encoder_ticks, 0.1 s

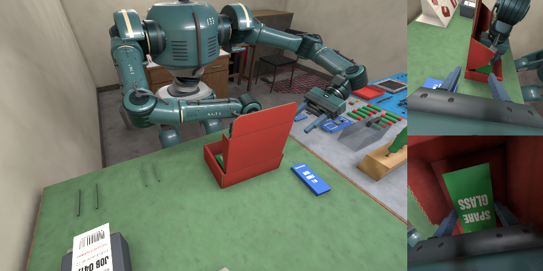R joints 70 8 -89 85 71 -86 -10, 426 36 837, 0 0 -100, 100 -4 0, 82. L joints 66 58 -70 86 130 -70 -77, 490 204 975, -3 -81 -58, -100 3 0, 62. Torso joints 399. Base. Camera 797 -278 1330, -70 32 -64, 42 91 -1
2848,2139,1035,3013,2853,1067,1929,82,2803,2713,1247,3024,3532,1251,1172,62,399,0,0,2048

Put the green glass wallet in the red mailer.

2839,2137,1030,3005,2846,1075,1925,96,2803,2714,1247,3024,3532,1251,1171,62,399,0,0,2048
